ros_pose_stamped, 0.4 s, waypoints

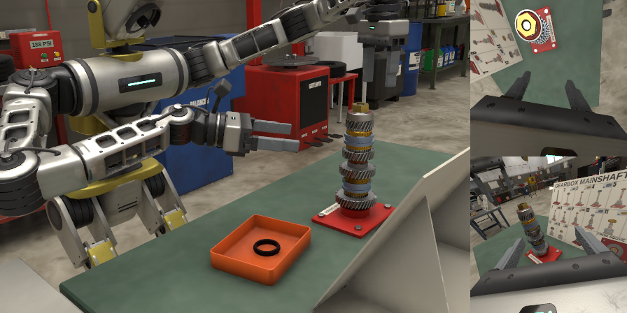R 491 60 973, 70 70 -15, 71 -71 0, 100. L 534 319 1049, 0 -1 -100, -89 46 -1, 69. Base. Camera 991 -580 1217, -67 67 -33, 71 70 -4
right_pose: {position: {x: 0.4910, y: 0.0600, z: 0.9730}, orientation: {x: -0.702, y: -0.290, z: -0.601, w: 0.250}}
right_gripper: {position: 0.1002}
left_pose: {position: {x: 0.5342, y: 0.3191, z: 1.0486}, orientation: {x: -0.520, y: 0.854, z: -0.004, w: 0.000}}
left_gripper: {position: 0.0694}
base: {forward: 0.0000, left: 0.0000, turn_left: 0.000}

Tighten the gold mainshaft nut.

right_pose: {position: {x: 0.4911, y: 0.0599, z: 0.9732}, orientation: {x: -0.702, y: -0.289, z: -0.601, w: 0.250}}
left_pose: {position: {x: 0.5317, y: 0.3402, z: 1.0479}, orientation: {x: -0.520, y: 0.854, z: -0.002, w: 0.000}}
base: {forward: -0.0002, left: 0.0001, turn_left: 0.000}
